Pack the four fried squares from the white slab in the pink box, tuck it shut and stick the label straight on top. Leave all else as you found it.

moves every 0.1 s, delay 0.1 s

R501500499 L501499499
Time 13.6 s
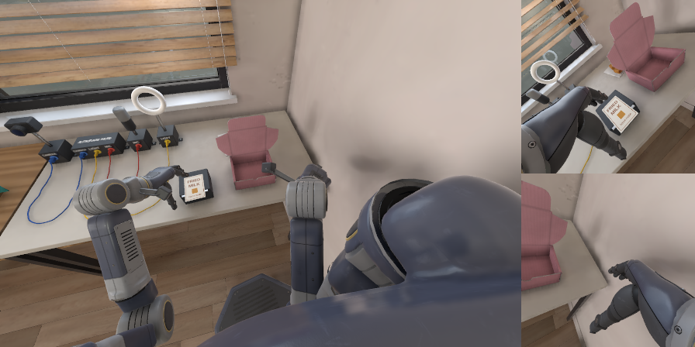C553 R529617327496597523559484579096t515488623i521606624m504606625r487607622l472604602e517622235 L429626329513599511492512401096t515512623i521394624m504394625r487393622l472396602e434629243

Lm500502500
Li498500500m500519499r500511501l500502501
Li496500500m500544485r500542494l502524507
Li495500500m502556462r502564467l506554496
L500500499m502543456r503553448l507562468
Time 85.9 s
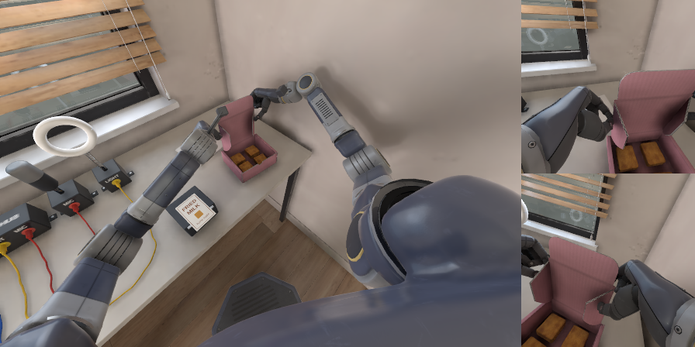C554 R488604404447585492436466569022t515522625i515573626m507544574r490540566l479539560e568592325 L458611378534577554574514434000t515457621i517446623m507455563r490459557l478458551e414603275

Rt502500499 L494500489t501505502i499497501m500500502r500500501l501501501
L490499488500499500500t500510502i499493502m500501507r500501503l501502505
L489499487t500515502i499488502r500502508l500501505
Rt501500500 L488498487t500510502i499493502m499501509r500501505l500501504
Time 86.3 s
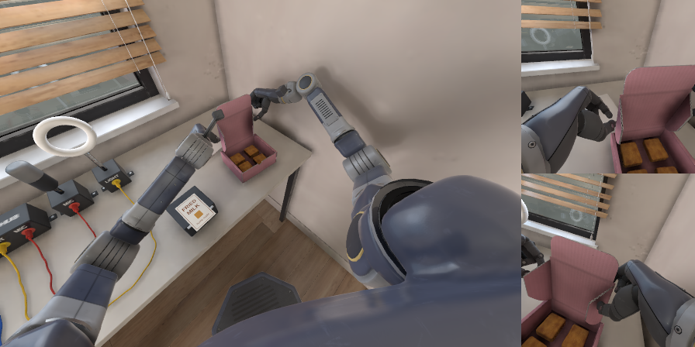C554 R488604404447585492436466569022t516522624i515573626m507544574r490540566l479539560e567592325 L455611374534577555574514435000t515464623i516440624m507456567r490459558l479460554e412605272

L486495486t500509501i499492501
Rt500499500 L483494487501501500500t500504500i500497500r500500502l500500502e487503487
L479502496504506499500t500511500i500490500l500500502
R499496499501501499500i500495500 L477511508508512499500t500518500i500483500r500500502
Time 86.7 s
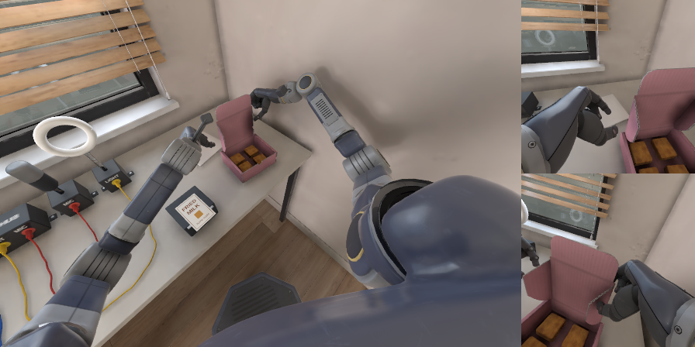C553 R488604404447585492436466569022t516521624i515573626m507544574r490540566l479539560e567592325 L449609369535576555573515434015t515474624i515432626m506457574r490460563l478460557e408608266

R499480503504502495500t500499500 L479516516510514499500t500524500i500476500r500500502
R497462505507504491500i500494500 L484516520510514500500t500519500i500481500l501501501
R488455496509505489500t500505500i500496499e505468512 L488516522510514500500i500489499
R479458484509505489500t500511499i501492498m500500497r500500498l500500498e505468510 L491516523511514499500t500505500
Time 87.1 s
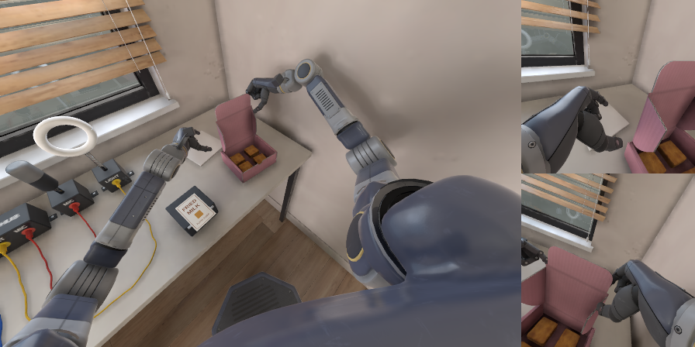C554 R487594405455589500436467569021t516520624i515567626m507544574r490540566l479539560e568586327 L441616377547568556558524422051t515498625i515407626m506457574r490460566l479461559e404610258

R473465473509506489500t500512499i501492498r500500497l501500497 L496516524511514499500
R470472467509506489500t499503501i499502501m500500501r500500501l501500500 L502516526510514499500
R466479465509505489500t500501500i500499500m500500502r500500501l500500501 L507516527510513499500
R466485468508504491500t500497501i499505501r500500502 L505513526510511499500e500446544
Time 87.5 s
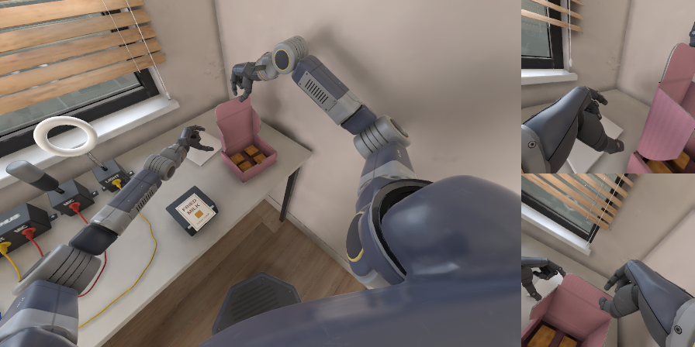C553 R476580395472594517436468570009t515529624i516563625m507543573r490540565l479539558e570574331 L442624389560559554541535416055t515501625i515406625m506457574r490460566l479461559e397601263

R478492480505503494500l500500501 L502505516507507500500
R493496492
L502499499
R501499498 L502499498500500500500
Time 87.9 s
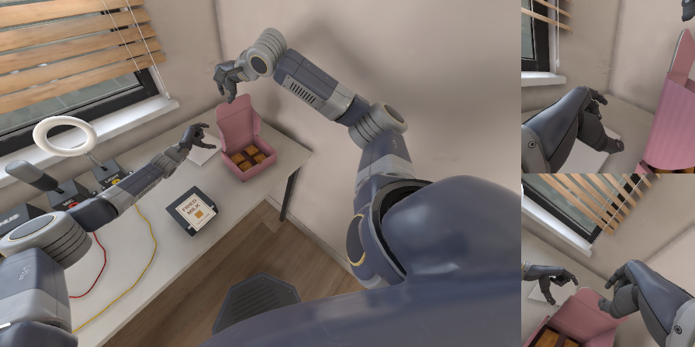C554 R469577388480595523436469570013t515527624i515566625m507544574r490540566l479539560e565567334 L443626394565554553534542416055t515501625i515405625m506457574r490460566l479461559e397586274

hold
hold
hold
hold
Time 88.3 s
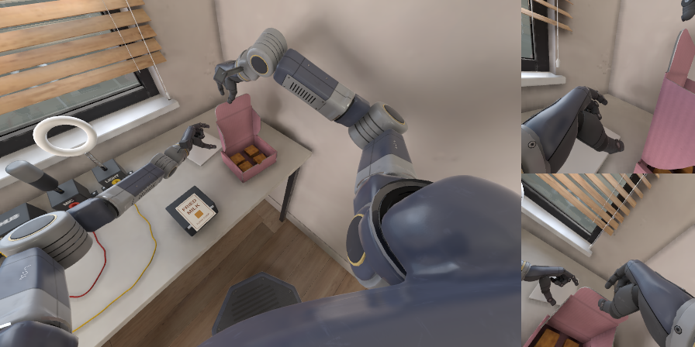C554 R469577388479595523436469570013t515527625i515566625m507544574r490540566l479539560e565567334 L443626394565554553534542416055t515501625i515405625m506457574r490460566l479461559e397586274

R509499510500503500500 L502498494498497500500t500493500i500510500
R516500519500505500500t500502500e504497499 L504495489495494500500t500489500i500513500
R512507515t500501500i500499500 L506493487494494500500t500489500i500513500
R503515505t500501500i500501500 L505492486495494501500t500490500i500513500
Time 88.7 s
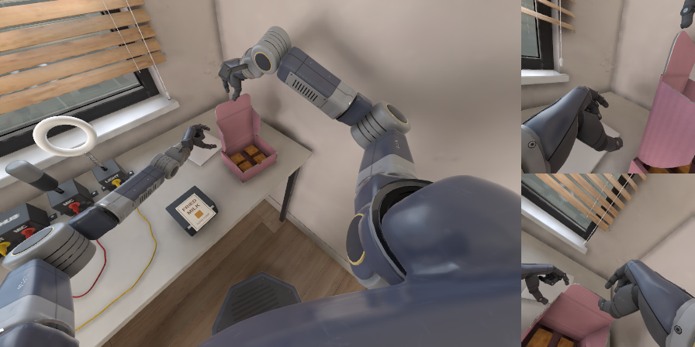C554 R473578394480595524439469573012t515528625i515566625m507544574r490540566l479539560e566566334 L444625392562557554539538416042t515494625i515416625m506457574r490460566l479461559e397592270

R499520500t500506499i500495499l500500499 L504493487495493501500t500490500i500512500
R499519499t500504500i500498500l500501500 L501493487495493501500t500491500i500510500e522532486
R500514500i500497500l500501500 L502493487495493500500t500491500i500505500
R500508500t500502499i500499500l501500500 L502494488495493500500t500502500i500501500
